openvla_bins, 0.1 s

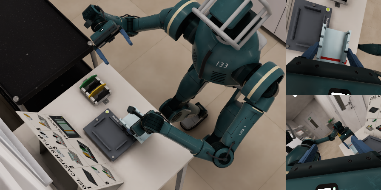R -98 -169 1593, 53 78 -33, -78 60 18, 110. L -20 120 1699, -29 8 95, 73 -62 28, 88. Base. Camera 1649, -3 -45 -89

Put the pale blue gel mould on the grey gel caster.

128 128 128 128 128 128 255 108 132 127 127 128 128 180 128 128 128
